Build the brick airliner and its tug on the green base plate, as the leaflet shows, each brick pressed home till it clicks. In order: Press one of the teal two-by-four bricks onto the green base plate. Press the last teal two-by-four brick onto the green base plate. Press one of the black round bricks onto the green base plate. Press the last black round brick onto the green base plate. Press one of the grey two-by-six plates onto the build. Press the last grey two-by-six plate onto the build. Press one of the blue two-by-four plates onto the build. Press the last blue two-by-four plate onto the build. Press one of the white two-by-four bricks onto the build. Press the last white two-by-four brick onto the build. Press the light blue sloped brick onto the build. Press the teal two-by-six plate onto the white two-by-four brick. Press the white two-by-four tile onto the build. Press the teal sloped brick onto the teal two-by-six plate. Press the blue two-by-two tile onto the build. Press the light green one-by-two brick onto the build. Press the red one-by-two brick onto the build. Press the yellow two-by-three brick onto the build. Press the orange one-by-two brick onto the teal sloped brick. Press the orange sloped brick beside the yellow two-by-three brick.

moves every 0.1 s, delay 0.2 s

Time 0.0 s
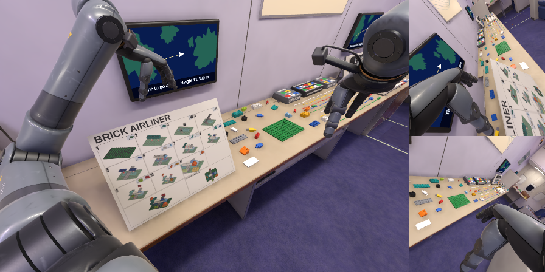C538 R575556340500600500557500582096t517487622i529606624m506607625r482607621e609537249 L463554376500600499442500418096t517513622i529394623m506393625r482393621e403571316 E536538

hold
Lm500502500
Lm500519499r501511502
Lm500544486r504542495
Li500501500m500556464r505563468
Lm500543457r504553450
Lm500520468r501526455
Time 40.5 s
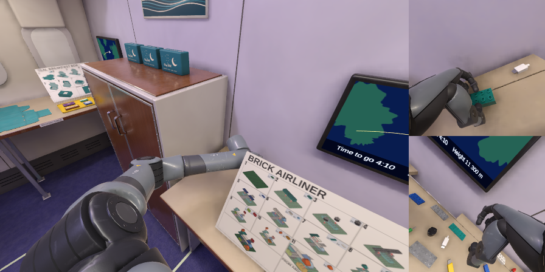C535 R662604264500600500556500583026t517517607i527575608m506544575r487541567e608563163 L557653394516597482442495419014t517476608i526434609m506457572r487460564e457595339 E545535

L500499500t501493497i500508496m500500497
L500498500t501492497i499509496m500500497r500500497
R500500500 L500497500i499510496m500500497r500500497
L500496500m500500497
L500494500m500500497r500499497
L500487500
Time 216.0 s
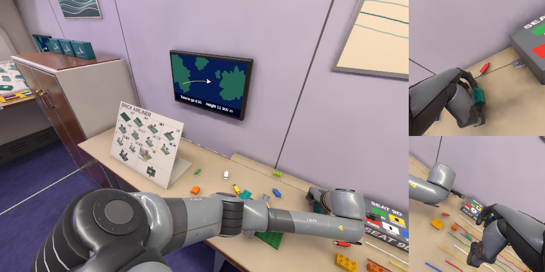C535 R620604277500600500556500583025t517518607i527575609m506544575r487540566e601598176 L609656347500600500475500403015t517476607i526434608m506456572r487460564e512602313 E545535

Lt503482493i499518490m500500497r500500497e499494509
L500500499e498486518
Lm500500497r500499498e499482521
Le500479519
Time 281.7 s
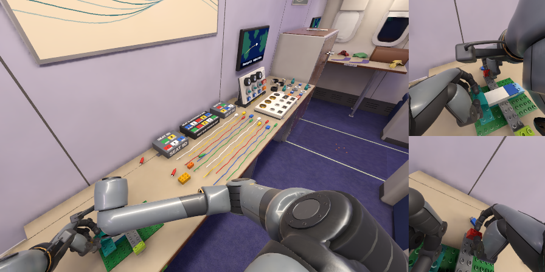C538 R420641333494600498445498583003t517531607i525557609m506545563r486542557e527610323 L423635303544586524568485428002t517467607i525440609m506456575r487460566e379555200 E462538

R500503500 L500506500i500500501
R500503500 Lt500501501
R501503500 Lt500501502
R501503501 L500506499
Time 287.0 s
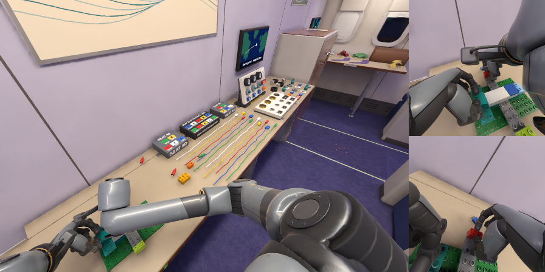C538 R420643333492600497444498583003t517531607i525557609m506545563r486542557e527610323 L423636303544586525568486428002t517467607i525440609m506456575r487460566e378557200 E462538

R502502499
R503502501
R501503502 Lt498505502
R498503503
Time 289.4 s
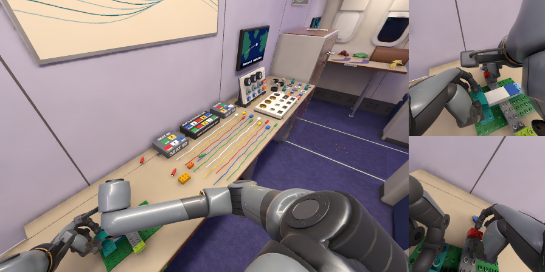C538 R420643333493600497444498583012t517526607i525563609m506545564r487542558e528611322 L423635303544586524568485429008t517471608i526435609m506456575r487460567e379556200 E462538

R533483523500500499500t501493501i501508500m500500506r500499505e530492511 L476465513496506509500t500511500i501492499
R543491530500500498500e540493509 L470465512494509514500
R547498532r500500502e545493506 L467469511493511517500
R547502532501499498500e546491503 L463471513493512519500t500502500
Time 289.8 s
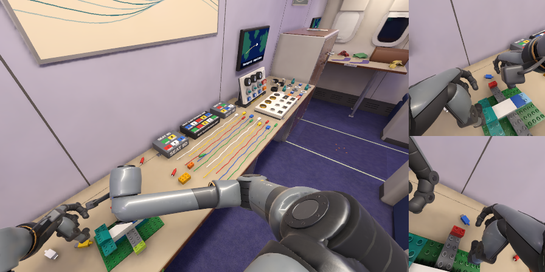C538 R430636340493600498444498583022t517519607i526572609m506543573r487540565e534608325 L415623308537591518565488425021t517479608i526427609m506456575r487460567e379546202 E462538

R546502532501499498500r500500501e544488501 L460473516493512520500
R545502532501500498500e542485500 L461475516494509518500
R545503532501500497500 L466478515496507514500
R546503532 L475484511498505509500
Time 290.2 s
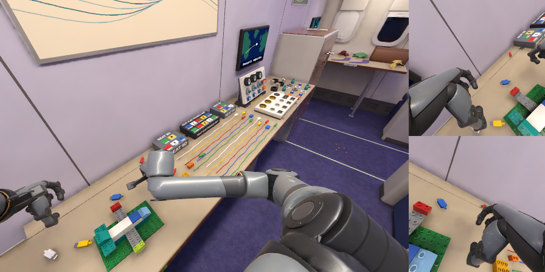C538 R450636354496600499443499582025t517517608i527575609m506544574r487540566e554604327 L397611313512599503553496415025t517482608i527425609m506456575r487460567e381534206 E462538

R545502531500499498500 L484490506499503505500
R543503529 L493495502
R539504527501500499500 L498499501
R528505519501500499500
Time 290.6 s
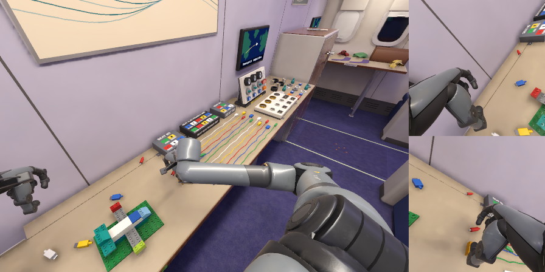C538 R470637368499600499442500582025t518517608i527575609m506544574r487540567e571596326 L387605317501600500548499412025t517482608i527425609m506456575r487460567e382531209 E462538

R516506511
R506504505
R501502501
hold
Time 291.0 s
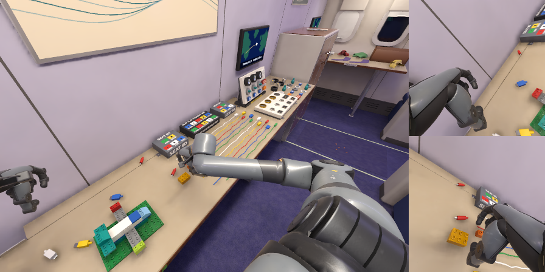C538 R481639376500600500442500582025t518517608i527575609m506544574r487540567e580591323 L387605317500600500548500412025t517482608i527425609m506456575r487460567e382531209 E462538

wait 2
R501500500
R499507498
R497519495
R497526495500501500500e496510496
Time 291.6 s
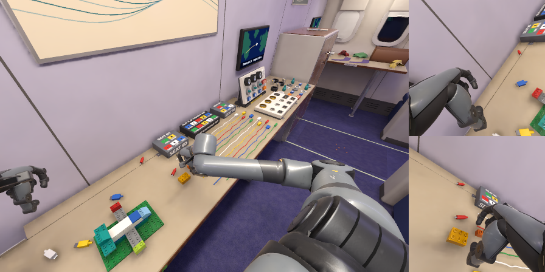C538 R481640376500600500442500582025t518517608i527575609m506544574r487540567e580591323 L387605317501600500548500412025t517482608i527425609m506456575r487460567e382531209 E462538

R498524497
R499519500t500505499i500495500
R500513500
R500507500t500505500
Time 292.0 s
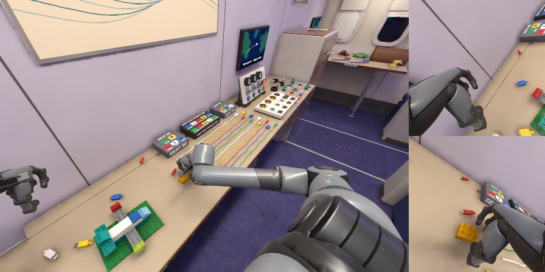C538 R480650374500600500443500582025t518517608i527575609m506544574r487540567e579595321 L387605317501600500548500412025t517482608i527425609m506456575r487460567e382531209 E462538

Ri500495500
Rt500502500i500495500
Rt500502500
Rt500501499i500498499
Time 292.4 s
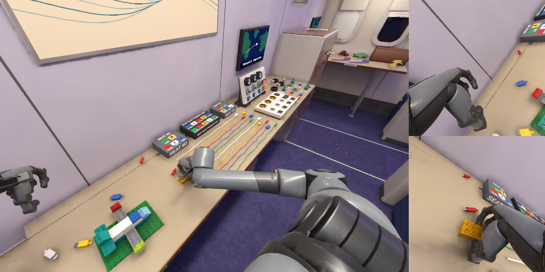C538 R480653374500600500443500582017t518522608i526568609m506544574r487540567e578597320 L387605317501600500548500412025t517482608i527425609m506456575r487460567e382531209 E462538

Rt501508497i500492496m500500498r500500498
R500500499t501515495i499486493m500500497r500500497
Rt502517494i499485492
Rt502518494i499482492m500500497r500500497
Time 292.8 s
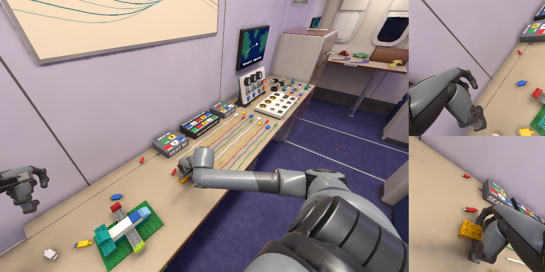C538 R480653374500600500443500582015t518524607i526567608m506544573r487540566e578597320 L387605317501600500548500412025t517482608i527425609m506456575r487460567e382531209 E462538

Rm500500497r500500497
Rm500500497
Ri499482490m500500497r500500497
hold
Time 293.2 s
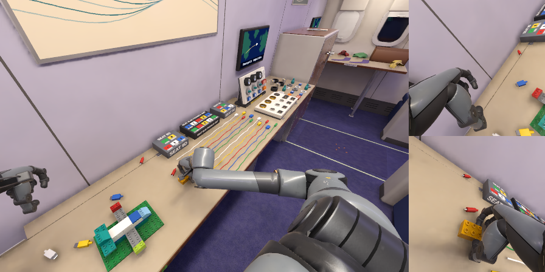C538 R480653374500600500443500582014t517524608i526566609m506544570r487540562e578597320 L387605317501600500548500412025t517482608i527425609m506456575r487460567e382531209 E462538

R501500500t503518493m500500497r500500497
R501499500
Rm500500497r500501498
hold
hold
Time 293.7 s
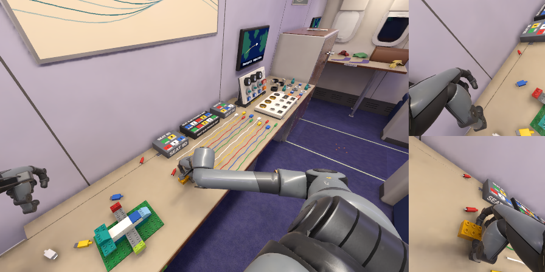C538 R480653374500600500443500582014t516524608i526566609m506544566r487540559e578596320 L387605317501600500548500412025t517482608i527425609m506456575r487460567e382531209 E462538

R500490500m500501499r500501499
R499479498500498500500
R496465488500492500500
R492456477500485500500
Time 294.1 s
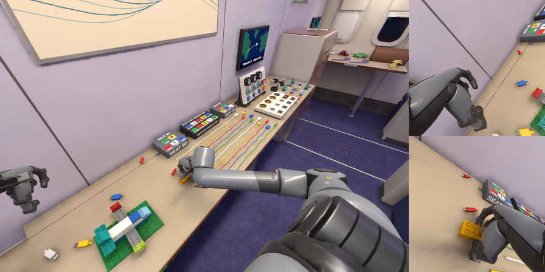C538 R480651374500600500443500582014t516524608i526566609m506544564r487541557e579596321 L387605317501600500548500412025t517482608i527425609m506456575r487460567e382531209 E462538

R489457465500482500500
R486462458500482500500
R482466455500487500500
R477470456499493500500
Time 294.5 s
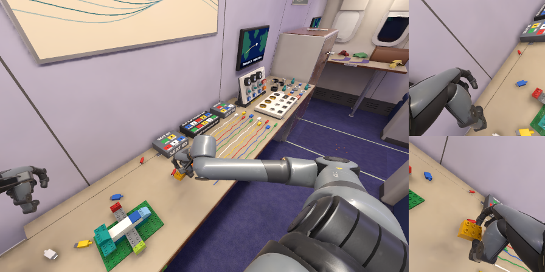C538 R477634365499600501429499570014t516524608i526566609m506545563r487542557e583587323 L387605317501600500548500412025t517482608i527425609m506456575r487460567e382531209 E462538

R470485464499502500500
R466502471500509500500
R474516464500515500500e463532503
R488524454500519500500
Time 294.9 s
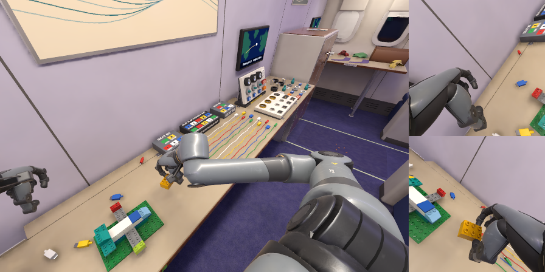C538 R467623347499600501422499563014t516525608i526566609m506545563r487542557e577588327 L387605317500600500548500412025t517482608i527425609m506456575r487460567e382531209 E462538

R497529454500520500500
R500532462500518500500
R500529478500511500500
R500522493500504500500
